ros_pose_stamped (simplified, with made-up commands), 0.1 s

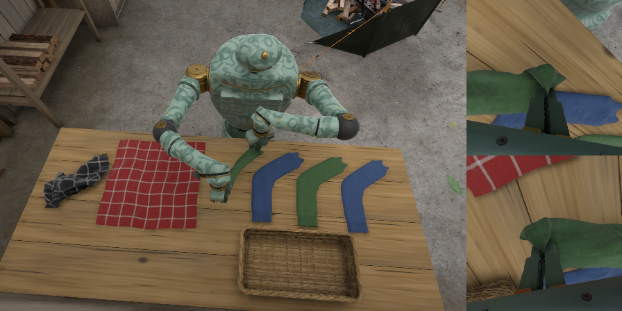R 620 -106 897, 0 0 -100, -100 7 0, 5. L 388 40 897, 1 0 -100, -45 89 0, 3. Base. Camera 981 -40 1900, -48 -2 -88, -7 100 1
right_pose: {position: {x: 0.6202, y: -0.1056, z: 0.8970}, orientation: {x: 0.683, y: -0.731, z: 0.000, w: 0.001}}
right_gripper: {position: 0.0049}
left_pose: {position: {x: 0.3879, y: 0.0404, z: 0.8975}, orientation: {x: -0.229, y: 0.973, z: -0.001, w: 0.004}}
left_gripper: {position: 0.0032}
base: {forward: 0.0000, left: 0.0000, turn_left: 0.000}

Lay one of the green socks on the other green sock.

right_pose: {position: {x: 0.6152, y: -0.0940, z: 0.9226}, orientation: {x: 0.683, y: -0.730, z: 0.005, w: 0.000}}
right_gripper: {position: 0.0063}
left_pose: {position: {x: 0.3904, y: 0.0485, z: 0.9235}, orientation: {x: -0.230, y: 0.973, z: 0.001, w: 0.003}}
left_gripper: {position: 0.0028}
base: {forward: 0.0002, left: 0.0000, turn_left: 0.000}
